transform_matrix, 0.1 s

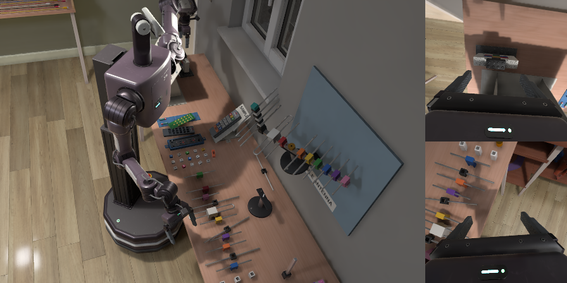R 436 -399 109, 45 -19 -88, -39 -92 0, 110. L -107 772 214, 0 0 -100, 69 -73 0, 110. Base. Camera 706 -1079 1448, -19 66 -73, 93 37 9
right matrix: 0.805 -0.390 0.447 0.436 -0.342 -0.921 -0.186 -0.399 0.484 -0.003 -0.875 0.109; gripper: 0.110
left matrix: 0.727 0.687 -0.001 -0.107 0.687 -0.727 0.002 0.772 0.001 -0.002 -1.000 0.214; gripper: 0.110
base: 0.000 0.000 0.000

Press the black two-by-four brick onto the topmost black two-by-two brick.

right matrix: 0.806 -0.389 0.447 0.436 -0.341 -0.921 -0.187 -0.399 0.484 -0.001 -0.875 0.109
left matrix: 0.727 0.687 0.002 -0.106 0.687 -0.727 0.001 0.773 0.002 0.001 -1.000 0.222
